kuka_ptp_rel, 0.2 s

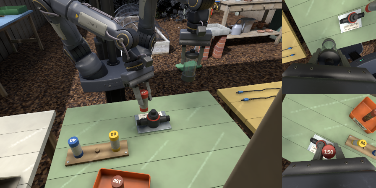R joints -13 39 21 88 -46 49 33, 555 -9 173, 36 13 -92, 34 -94 0, 33. L joints -45 34 -58 78 9 80 138, 499 218 260, 0 0 -100, -55 -84 0, 52. Torso joints 459. Base. Camera 1003 -191 559, -75 28 -60, 37 93 -2

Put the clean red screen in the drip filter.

R: PTP_REL {A1 -1.52, A2 2.91, A3 1.93, A4 -1.01, A5 -1.43, A6 -0.11, A7 -0.68}
R: GRIP(28.7)
L: PTP_REL {A1 0.00, A2 -0.01, A3 -0.01, A4 -0.05, A5 -0.01, A6 0.06, A7 0.00}
L: GRIP(42.2)
